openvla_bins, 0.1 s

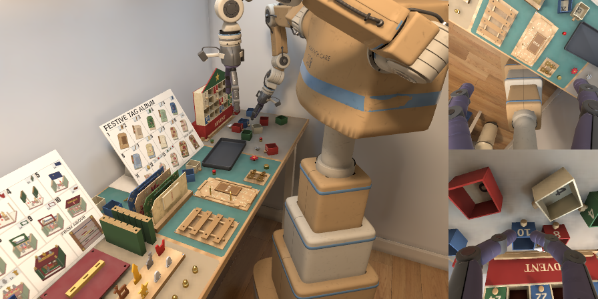R 152 -168 1537, -37 74 56, -44 40 -81, 17, tips 0 -17 146, 0 17 147. L 23 -149 867, 5 87 49, -14 -48 86, 126, tips 0 75 146, 0 -74 147. Base. Camera 679, -5 -87 -49

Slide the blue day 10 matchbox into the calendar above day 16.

126 132 131 128 128 128 34 128 128 128 128 128 128 128 128 128 128 128 128 255 128 128 128 128 128 128 128 128 128
